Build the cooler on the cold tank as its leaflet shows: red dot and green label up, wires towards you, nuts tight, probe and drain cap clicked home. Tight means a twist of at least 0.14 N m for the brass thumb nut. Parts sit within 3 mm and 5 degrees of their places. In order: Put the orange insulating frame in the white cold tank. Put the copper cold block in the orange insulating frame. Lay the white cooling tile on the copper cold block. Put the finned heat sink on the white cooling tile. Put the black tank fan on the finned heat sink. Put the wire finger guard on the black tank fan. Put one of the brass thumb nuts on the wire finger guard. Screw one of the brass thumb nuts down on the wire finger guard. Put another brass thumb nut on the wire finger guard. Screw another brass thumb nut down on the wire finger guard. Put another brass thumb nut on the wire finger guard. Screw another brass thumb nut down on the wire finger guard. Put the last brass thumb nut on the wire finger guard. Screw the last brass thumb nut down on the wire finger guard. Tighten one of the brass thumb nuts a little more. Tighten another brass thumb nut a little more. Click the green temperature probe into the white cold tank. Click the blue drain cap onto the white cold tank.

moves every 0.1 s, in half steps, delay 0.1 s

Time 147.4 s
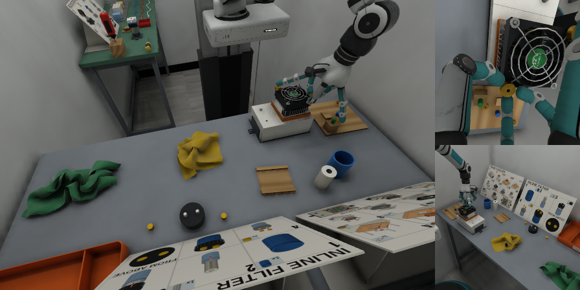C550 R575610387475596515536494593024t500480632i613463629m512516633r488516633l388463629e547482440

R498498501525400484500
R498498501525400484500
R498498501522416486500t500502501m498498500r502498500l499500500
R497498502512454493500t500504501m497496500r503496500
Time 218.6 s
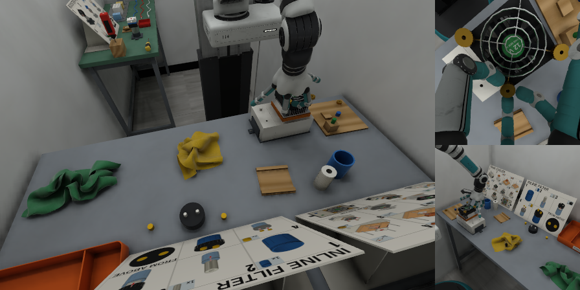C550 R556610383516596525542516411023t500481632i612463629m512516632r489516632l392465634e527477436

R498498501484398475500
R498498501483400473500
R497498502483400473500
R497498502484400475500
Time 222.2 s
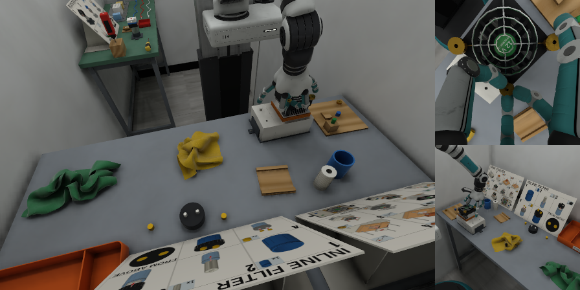C550 R556610382516596524487526404014t500486631i590471645m510512631r491512632l411471645e527477437

R496502505517602527500
R496502505519602526500
R496504505518600524500i499500500m495498498r503495496
R497504507516600525500
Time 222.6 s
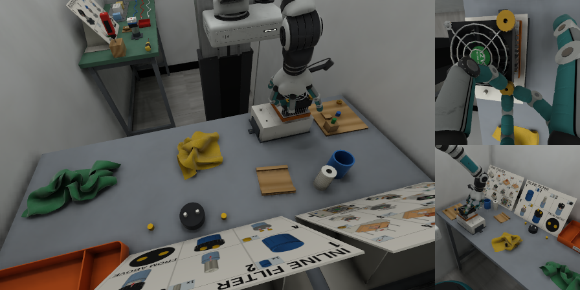C550 R556610382516596524422528444015t500486631i590471645m510512631r490513633l410472645e527477436

R497504507517600527500
R496502505517600527500
R496502505516602525500t500504499r504494495
R496502505516602525500
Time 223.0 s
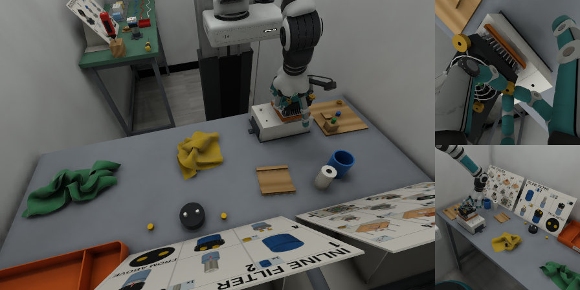C550 R556610382516596524402513515015t500486629i589471645m509513632r491514633l411471645e527477437

R496502505517600527500
R496502505517600527500
R496504505517600527500t500503500m494496495
R497502507516602525500
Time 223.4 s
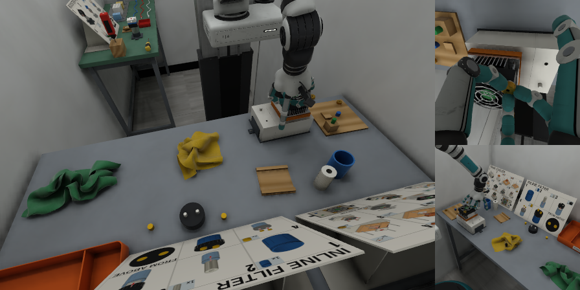C550 R556610382516596524438491578015t500486630i589471645m510513633r491514633l411471645e527478436

R497502507513578520500t500502500m497498498r502497498
R497500507508538509500t500501499m500500501r500500501
R498500504500488496500t500500499m501501501r499501501
R498500504490440485500t500500498m500502500r499502500
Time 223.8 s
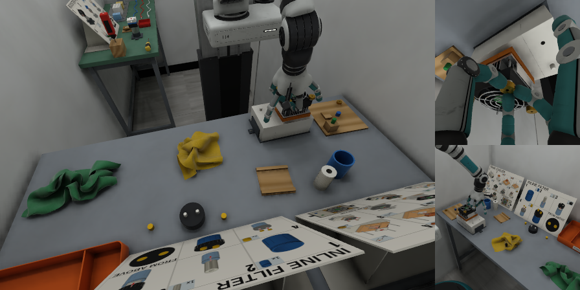C550 R556610383516596524465482592016t500484631i589471645m511513633r492514633l411471645e527478436

R498500504486410478500t500500499m500502500r499502500
R498500504484400475500t500499499m501502500r499502500
R497500502483400473500t500499499r499502500
R497498502483400473500t500499499
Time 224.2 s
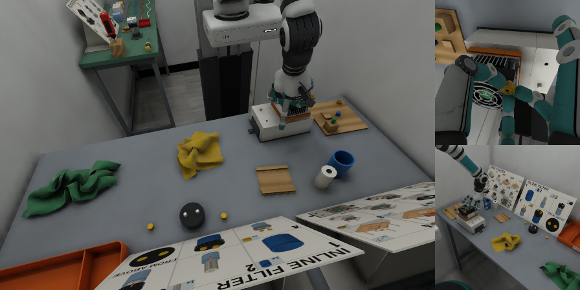C550 R556611383516596525413502549020t500483630i589471645m511515633r490516633l411471645e527478436

R498498501484400475500
R498498501484400475500
R498498501484400475500t500500501i506498497m501501500r499500500l494498497
R498498501483402473500t500499502i512496493l488496493
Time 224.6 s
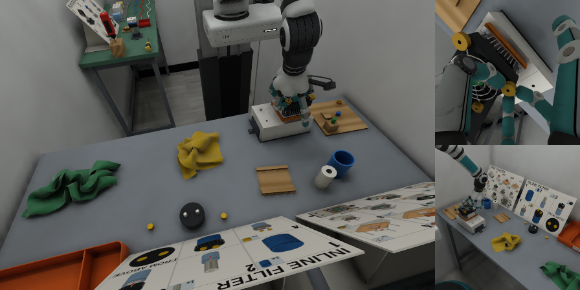C550 R556610383515596525405521476022t500482630i590471645m512516633r490517633l410471644e527478436

R498498501483402473500i512496493
R497498502484400475500t500499501i511496493l490497494
R496498500487422480500t500502501i514495489m497497499r501497500l486495489
R498498501494462490500t500504501m496495499r502495500l488496491
